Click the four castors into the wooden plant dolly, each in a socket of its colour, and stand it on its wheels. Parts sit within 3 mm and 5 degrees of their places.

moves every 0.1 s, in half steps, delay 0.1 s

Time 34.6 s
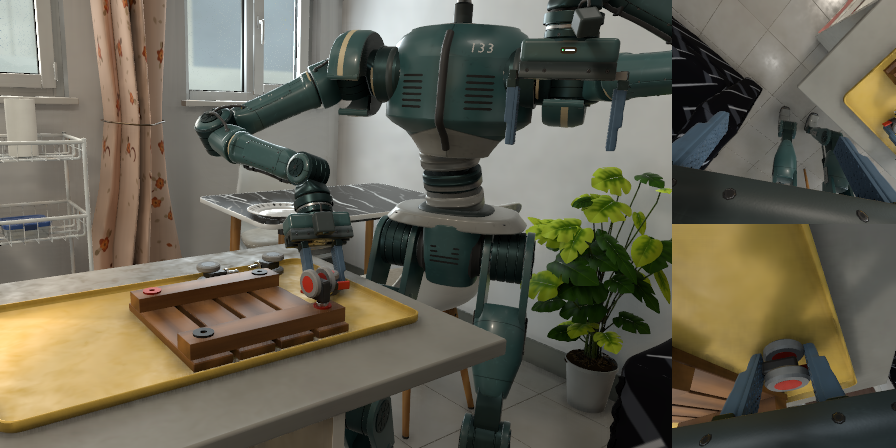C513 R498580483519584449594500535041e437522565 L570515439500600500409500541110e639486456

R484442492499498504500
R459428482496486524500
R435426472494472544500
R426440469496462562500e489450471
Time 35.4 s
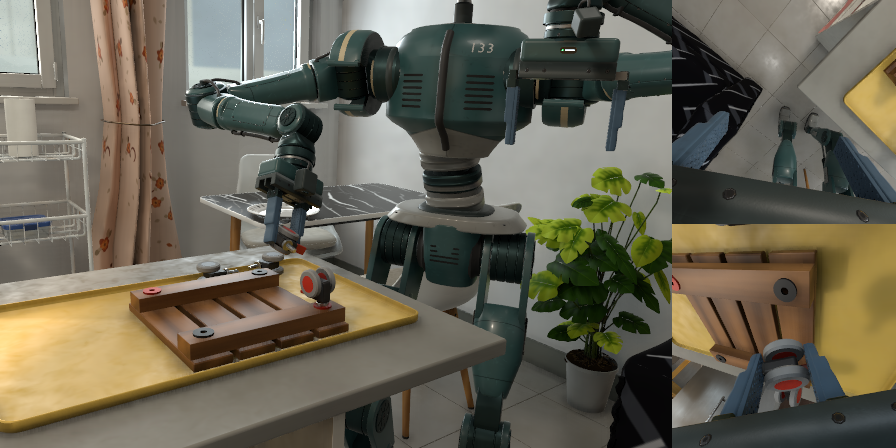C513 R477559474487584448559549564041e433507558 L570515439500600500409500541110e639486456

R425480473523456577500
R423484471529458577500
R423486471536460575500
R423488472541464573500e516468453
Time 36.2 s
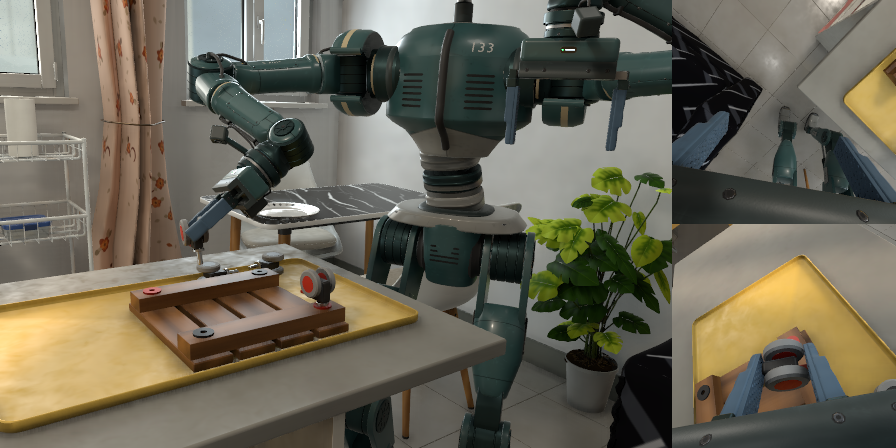C513 R439554460429559461458508590041e439495538 L570515439500600500409500541110e639486456

R451536477508496509500
R478526491
R494510498
hold
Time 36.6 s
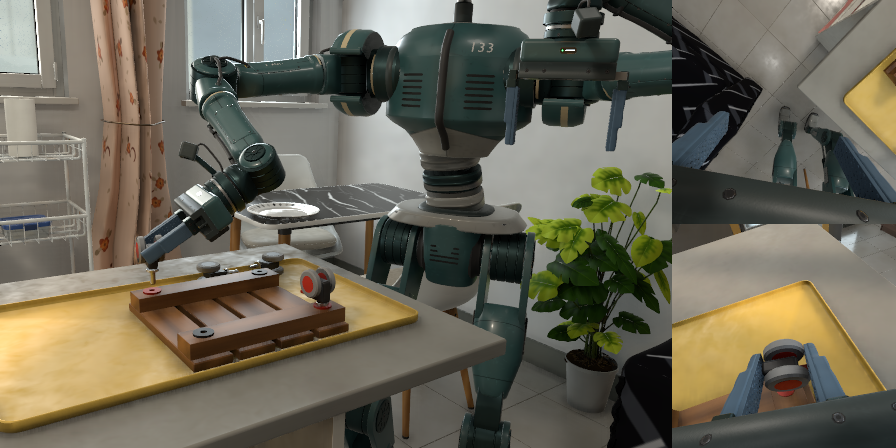C513 R429559456425555463454498589041e440497537 L569515439500600500409500541110e639486456

hold
R501502503
R499506502
R499508502
R499510502
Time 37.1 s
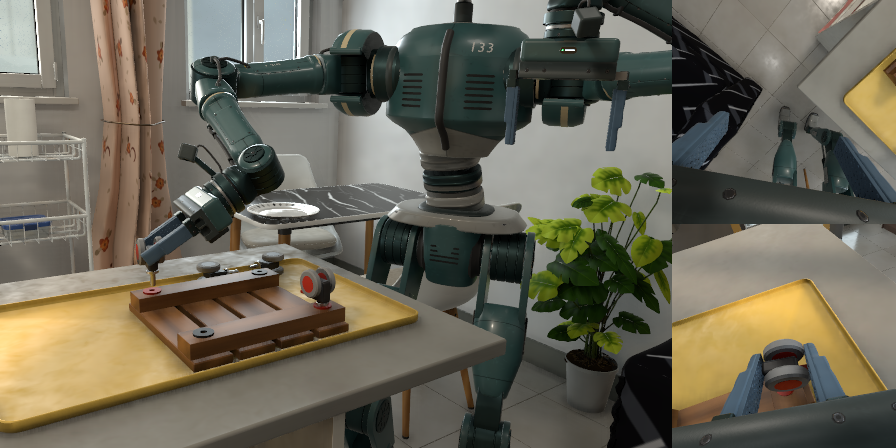C513 R429560456426556463454499589041e440498537 L570515439500600500409500541110e639486456

R500512500
R500512500
R502512501
R502512501
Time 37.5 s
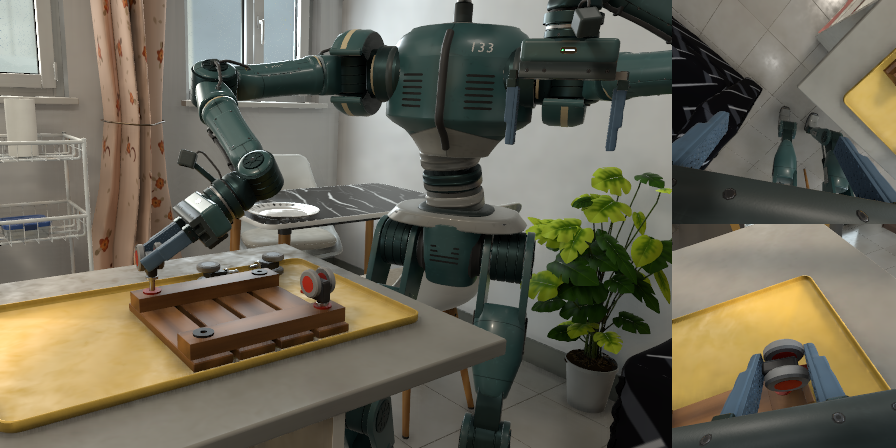C513 R429563456426555463454499589041e440499537 L570515439500600500409500541110e639486456

R502512501
R502510501
R502510501
R502512501
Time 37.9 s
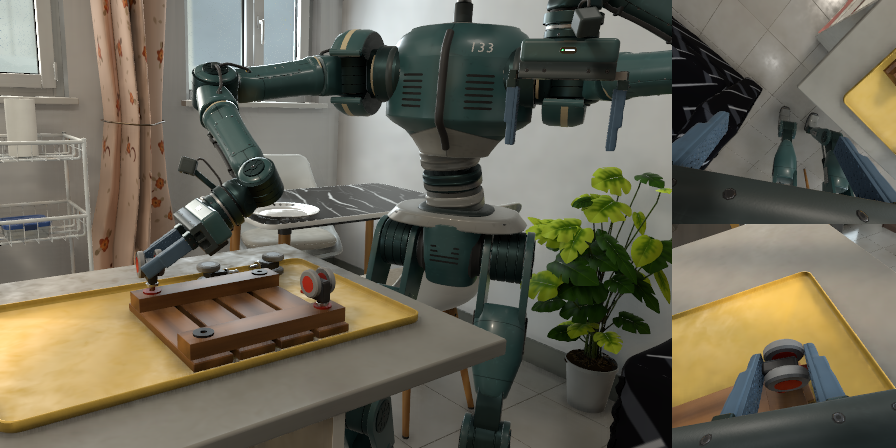C513 R429565456425555463454499589041e441500536 L570515439500600500409500541110e639486456

R502512501
R502512501
R502516501
R502522501503500499500
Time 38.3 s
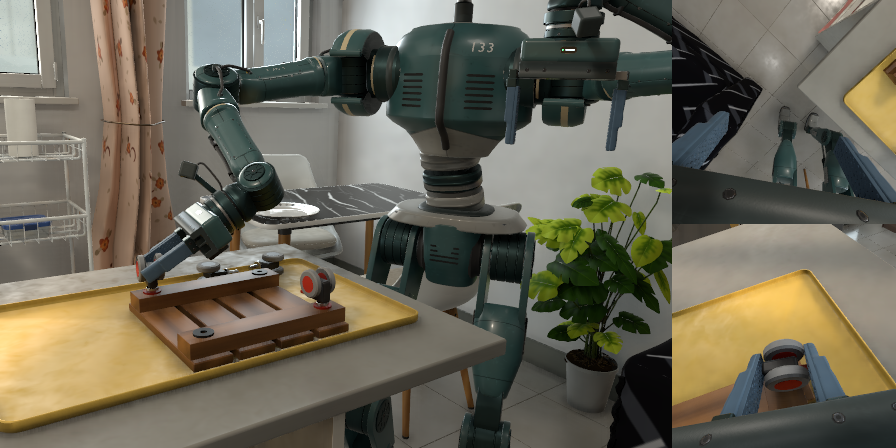C513 R429566456425555462455499589041e441501536 L570515439500600500409500541110e639486456

R502526501
R501530503
R502534501
R499504497500500500500
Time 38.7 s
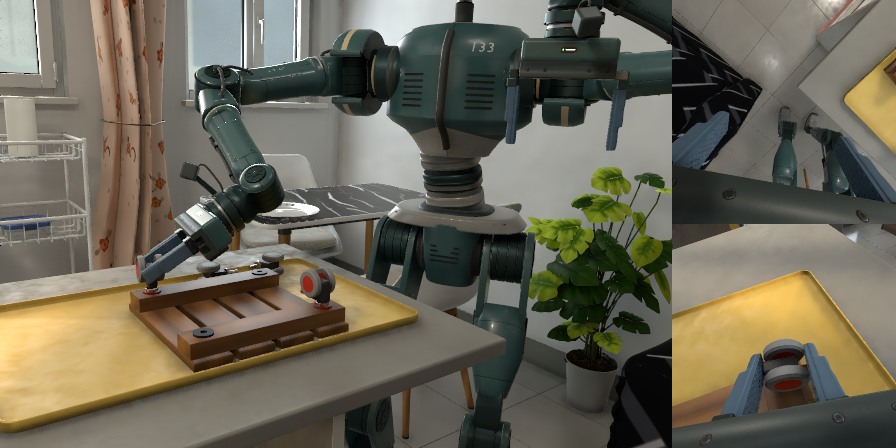C513 R429566456425554462455499589041e442501536 L570515439500600500409500541110e639486456

R500504500503500497500
hold
hold
hold
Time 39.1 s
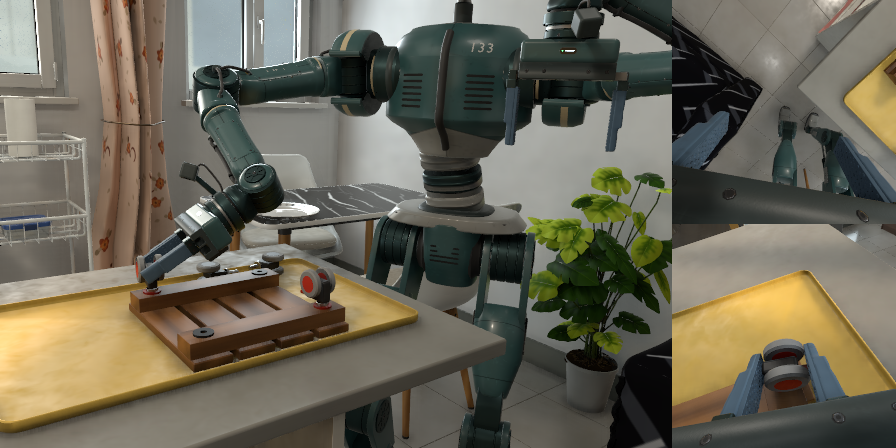C513 R429566456425554462455499589041e441501536 L570515439500600500409500541110e639486456

hold
R502500501
R502496501
R502494501
hold
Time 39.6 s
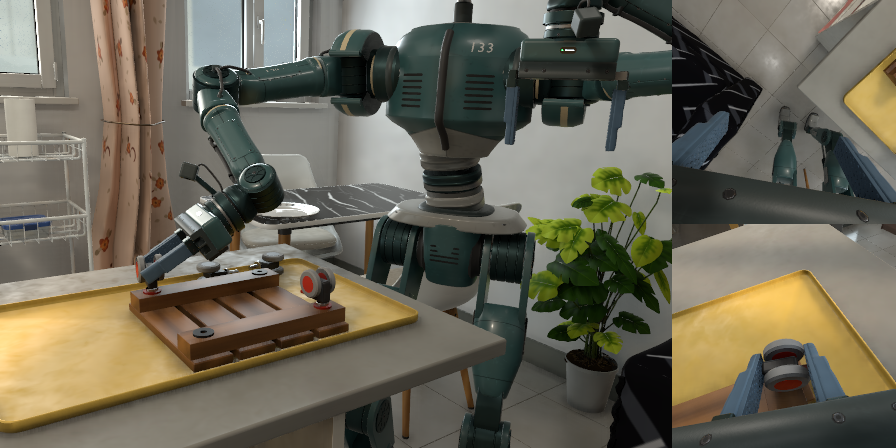C513 R429566456425554463455499589041e441501536 L569515439500600500409500541110e639486456

hold
hold
R502500501
R502504501501498498511
hold
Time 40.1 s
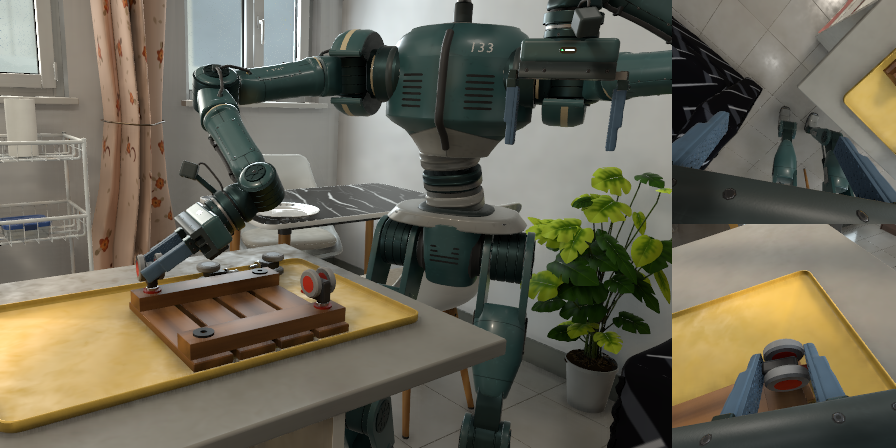C513 R429566456425554463455499589041e441501536 L569515439500600500409500541110e639486456

R502502501
hold
R499498502
R506478506
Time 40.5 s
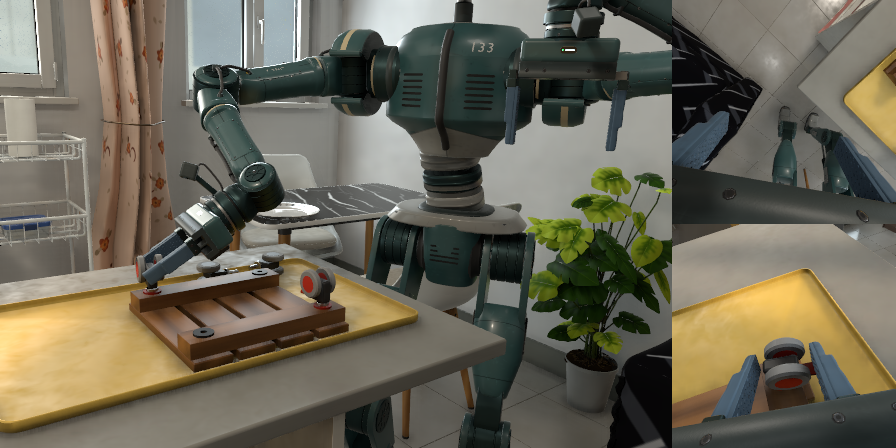C513 R429566456425555462454499589052e441501536 L570515439500600500409500541110e639486456

R514458515504500495500
R519450532516502478500
R525454546531500458500
R525468551540498442500
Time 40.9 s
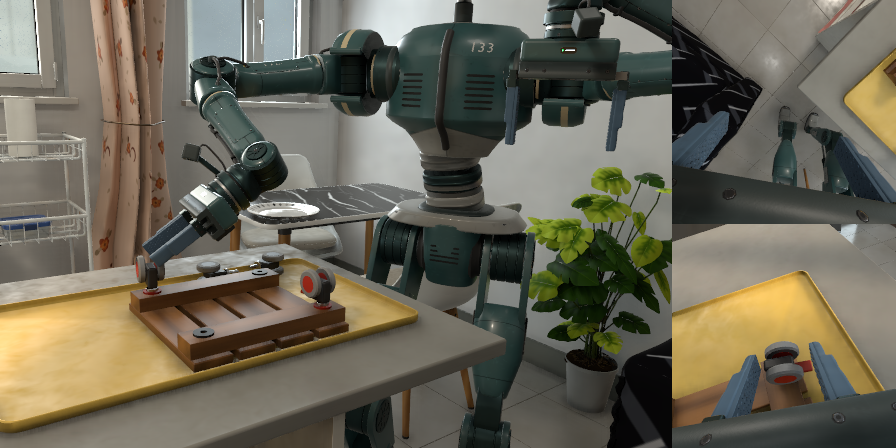C513 R433558462432566468454497589052e437493542 L570515439500600500409500541110e639486456

R525482552545498433500
R527492553547498429500
R528498556545496426500
R530502556543494426500
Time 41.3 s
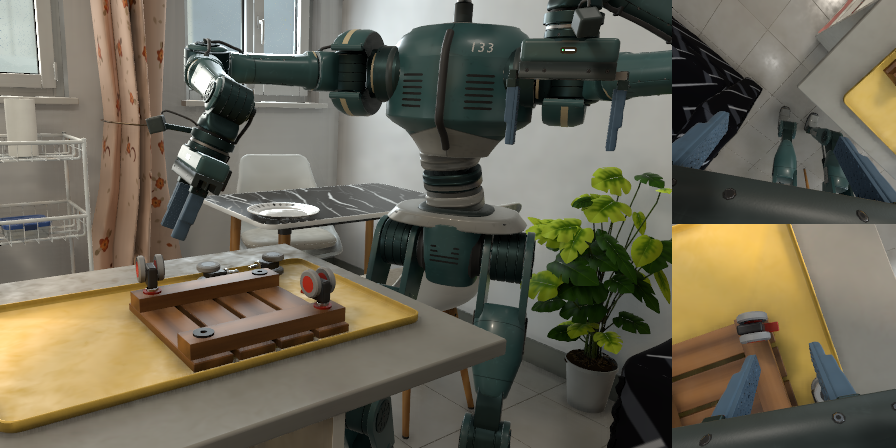C513 R438554472468594491450492586052e435489547 L570515439500600500409500541110e639486456

R527508557541496425500
R526520555540496425500
R524530550536496428500
R516542535525498449500
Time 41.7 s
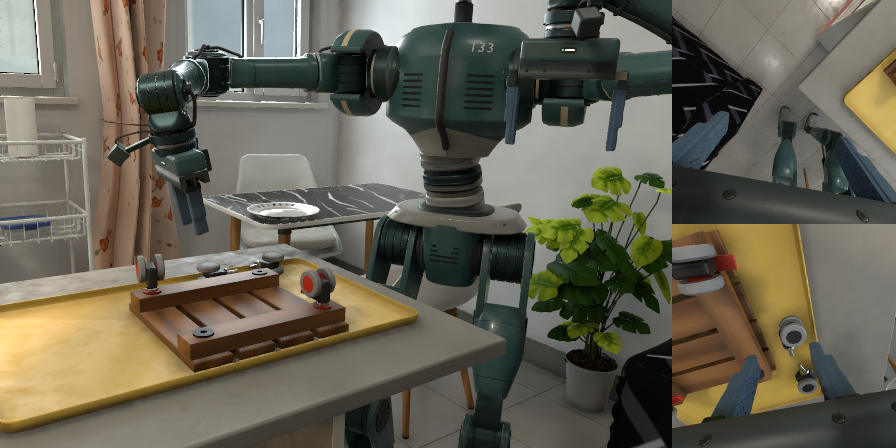C513 R444556484523595521443496582052e435493546 L570515439500600500409500541110e639486456

R508546520513498475500
R505530510
R501510503501500498500
hold
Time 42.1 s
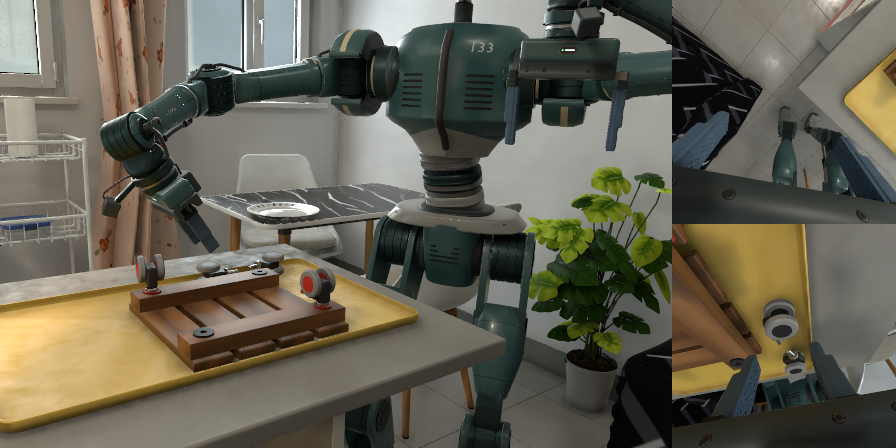C513 R446564489545583532441501581052e438501542 L570515439500600500409500541110e639486456

hold
R505514504499498502500
R509530505499498504500
R511542506501498504500
